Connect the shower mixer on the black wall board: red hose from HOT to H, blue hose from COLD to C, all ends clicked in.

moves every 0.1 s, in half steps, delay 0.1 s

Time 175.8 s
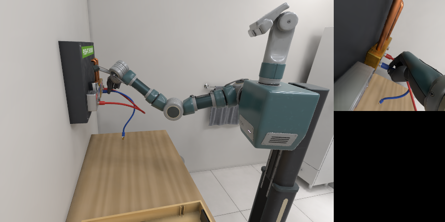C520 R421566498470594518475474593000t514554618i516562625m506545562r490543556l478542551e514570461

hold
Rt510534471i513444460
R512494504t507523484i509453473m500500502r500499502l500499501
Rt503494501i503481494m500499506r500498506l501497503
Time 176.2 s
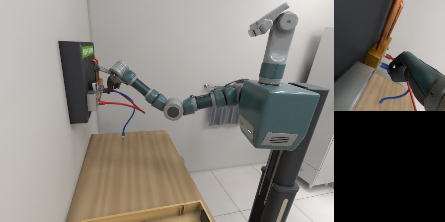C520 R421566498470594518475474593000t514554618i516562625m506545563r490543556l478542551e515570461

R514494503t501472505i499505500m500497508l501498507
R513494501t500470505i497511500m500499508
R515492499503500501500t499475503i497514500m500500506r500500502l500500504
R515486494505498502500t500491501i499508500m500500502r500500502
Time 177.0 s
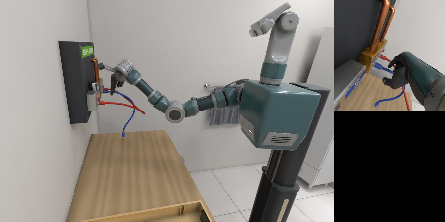C520 R427561497467591523473468591020t515523624i515571625m506543574r490540564l478539560e517576461

R582474467530484512500r500500501
R596486460537482512500e561590526
R605496456543480512500e576590548
R605510454546478508500e587584561
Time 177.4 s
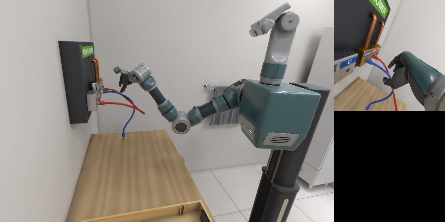C520 R443555492456582537467447578019t515523624i515571625m506543574r490540566l478539560e526592464

R601522456547478506500
R597532457549478505500
R591540459550480503500
R585550464549480499500
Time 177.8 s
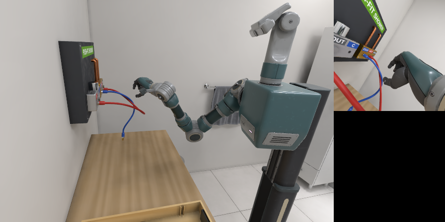C520 R467559482443559557460420544019t515523624i515571625m506543574r490540566l478539560e554612480

R579558470548480497500
R570570476549480494500
R559580482548480492500
R542590493548478491500
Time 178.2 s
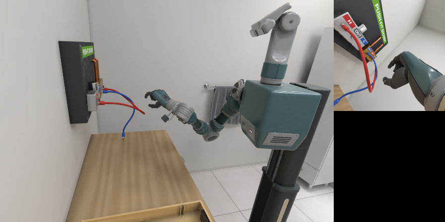C520 R482570477436541565455412511019t515523624i515571625m506543574r490540566l478539560e574615493

R526596501547478489500
R504598511546478485500
R486594520545478483500
R471588530544476481500
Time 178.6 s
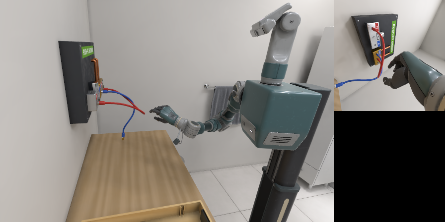C520 R487589477428523565449419472019t515523624i515571625m506543574r490540566l478539560e594605511

R460582534542474480500
R448576539541474478500
R440570544538472477500
R434562546534472477500
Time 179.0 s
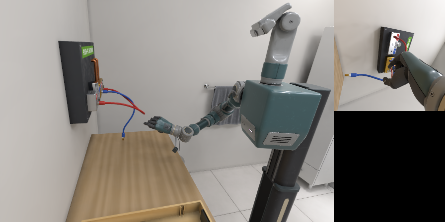C520 R476609485418514555447445435019t515523624i515571625m506543574r490540566l478539560e592591523

R432556547530472478500
R436546541526476479500
R442534534522480483500
R452522527514484486500
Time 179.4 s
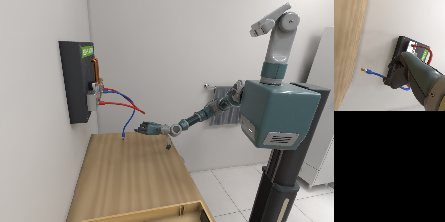C520 R462620494411516543454467418019t515523624i515571625m506543574r490540566l478539560e586587525

R463514520509490490500
R480506510504494494500
hold
hold
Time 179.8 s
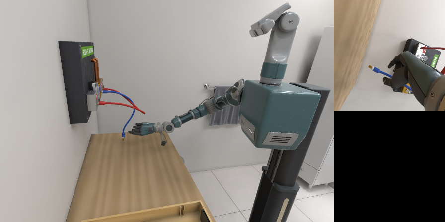C520 R454625499409520536460477411019t515523624i515571625m506543574r490540566l478539560e579584525

R503498497
hold
hold
hold
hold
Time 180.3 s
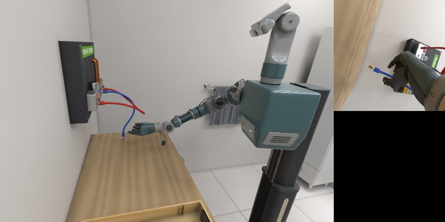C520 R454625499409520536460477412019t515523624i515571625m506543574r490540566l478539560e579584525

hold
R503496497
hold
R503498497
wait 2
R493500492502500499500
R481502488
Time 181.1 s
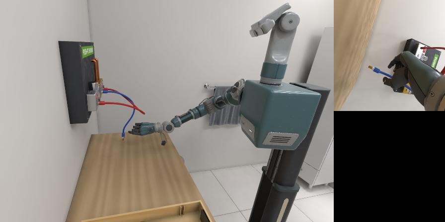C520 R454624499409520536460477412019t515523624i515571625m506543574r490540566l478539560e579584525

R471504492502500499500
R467506497504500499500
R467504504
R471504507
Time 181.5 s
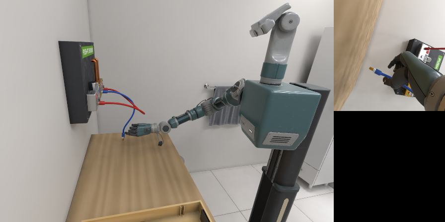C520 R447626498409520537460479411019t515523624i515571625m506543574r490540566l478539560e572587522

R474504510
R479504508
R484502504
R488500502
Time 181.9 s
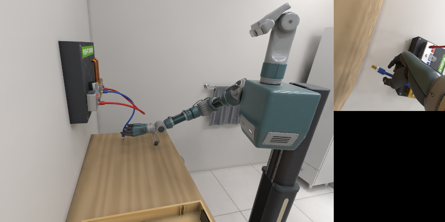C520 R441627500409520537460479411019t515523624i515571625m506543574r490540566l478539560e567586520

hold
hold
hold
hold
R501500497t500504500i500496500
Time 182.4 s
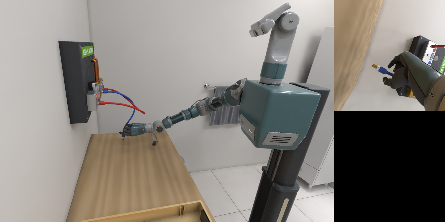C520 R440628500409520537460479411019t515523624i515571625m506543574r490540566l478539560e566586520

R501502497
Rt500504500i500496500
Rt500504500i500496500
Ri500496500
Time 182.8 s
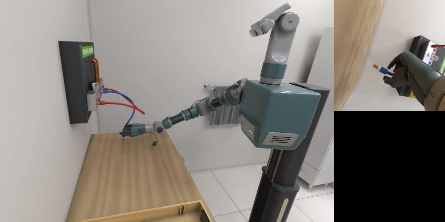C520 R439628501409520537459479411012t515527624i515567625m506543574r490540566l478539560e566586520

Rt500503500i500496500
Rt500503500i500496500
Rt500503500i500495500
Rt500504500i501495500
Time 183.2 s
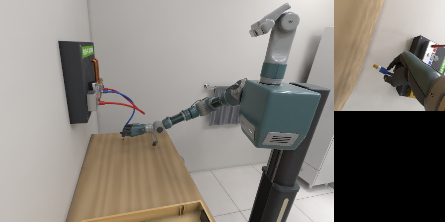C520 R439628500409520537459479411006t515531624i515562625m506543574r490540566l478539560e566586520

Rt500504500i501495500
Rt500504500i501495500
Rt500504500i500495500
Rt500504500i500495500
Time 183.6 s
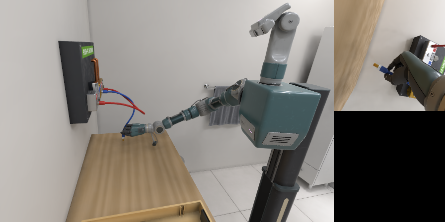C520 R439628500409520537460479411000t515535624i516556626m506543574r490540566l478539560e566586520

Rt500505500i501494499
Rt500502499i501492498
Rt502520493i504479492m500500498r500500499l501500498
Rt503532486i506468484m500500497r500500497
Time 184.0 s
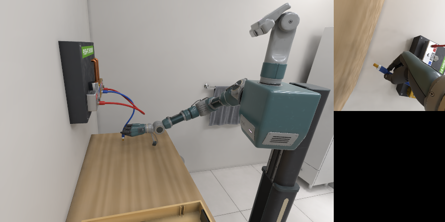C520 R439628500409520537460479411000t515534625i516554626m506543574r490540566l478539560e566586520

Ri506469484m500500497l501500497
R506496498t503531486m500500497r500500497
R520494501m500500497r500500497l501500497
R537492507m500500497e527484520
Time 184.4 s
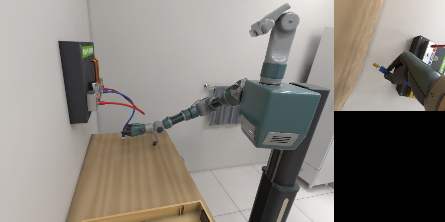C520 R440628501409520537460479411000t516536625i517553626m506543570r490540562l479539557e566586520

R554486512501502502500m500500497r500500497l500500498e542480527
R563480515498506505500m500500497l500500498
R572474516493514511500m500500497r500501497l500500498
R577466518489522517500t503533484i506467482m500500497l500501498
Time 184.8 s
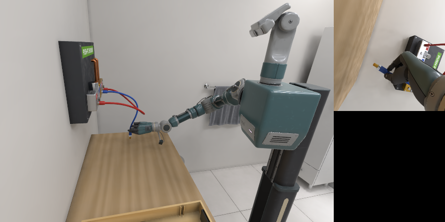C520 R452625504410519539457477413000t516537625i517553626m506544566r490540559l479540554e575583525

R583454522485528523500t504538480i508462477r500501498l500501498e565486518
R586442525481532529500t505543475i509458471m500501498r500501499
R584434524475534531500t507547470i511454466r500501499l500501499
R579430524471534532500t508550465i512451460m500501499r500501499
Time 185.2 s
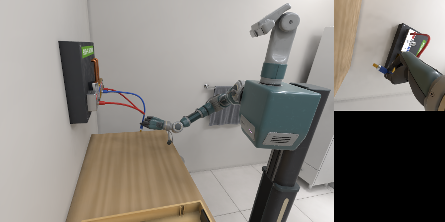C520 R470614510418510556446458428000t516538624i517552626m506544564r490541557l478541552e590580529

R570424521470532533500t510553459i514448453r499501499l500501499
R561418515467530532500r499501499
R551412511463528531500t509551460i514448454
R543406505460526530500r500501500
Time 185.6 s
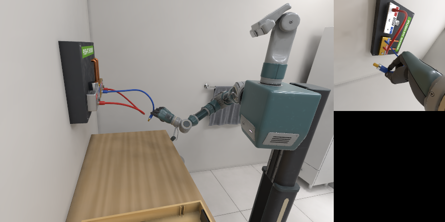C520 R485597515430509571444431454000t515541623i516554625m506545563r490543556l478542551e597576531

R528402496457524529500
R514400486457522527500t510548462e487528488
R495406474455520523500e463560471
R476412464454518519500e433590448
